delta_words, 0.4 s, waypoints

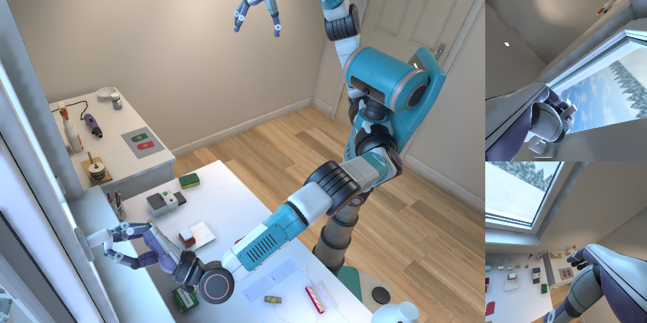R 56 327 928, 0 100 -1, -99 0 15, 93, tips 15 -10 122, 21 103 119, 4 105 123, -13 105 119, -28 101 98. L -233 569 358, -93 -12 -35, 28 37 -88, 9, tips 17 -47 117, 21 -72 124, 3 -69 126, -13 -70 122, -28 -66 108. Camera 1947, 3 66 75, 100 -5 0

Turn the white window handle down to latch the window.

R left 2 away 2 tipaway 0 L right 20 down 10 near 45 tipnear 12 ccw 1 tipright 11 close 9t503477485i499530492m501521492r501516496l500506499
